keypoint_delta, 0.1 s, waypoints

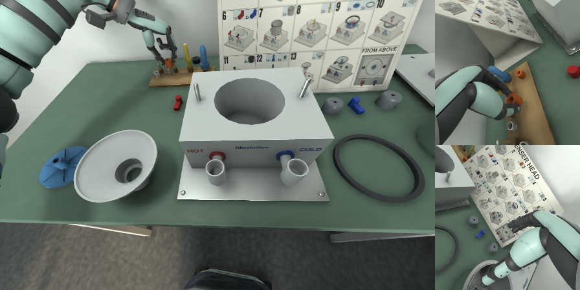R 350 64 165, 0 100 0, -29 0 96, 81, tips 13 -10 103, 18 89 104, 3 90 105. L -155 213 434, 0 100 0, -95 0 -32, 5, tips 13 -28 104, 13 -55 105, 5 -37 54. Base. Camera 284, -6 83 56, 100 7 0

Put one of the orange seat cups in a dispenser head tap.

R500499500t500500500i500500500m500500500 L520470470504500504496500496t501489497i501510497m500499498 B500501500
